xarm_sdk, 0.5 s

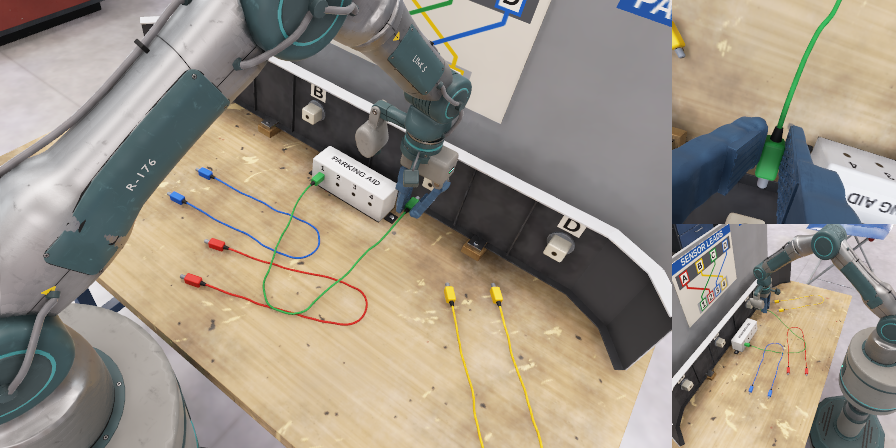R 656 -122 933, 1 0 -100, -2 100 0, 15. Base. Camera 27 -359 1594, 57 35 -75, 60 -80 9
arm.set_servo_cartesian([655.9, -121.6, 932.6, 179.8, 0.3, -179.0])
arm.set_gripper_position(138)
base.move(0.0, 0.0, 0.0)

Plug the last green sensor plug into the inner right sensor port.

arm.set_servo_cartesian([683.7, -123.4, 938.0, 180.0, 0.3, -180.8])
arm.set_gripper_position(0)
base.move(-0.2, 0.0, 0.0)
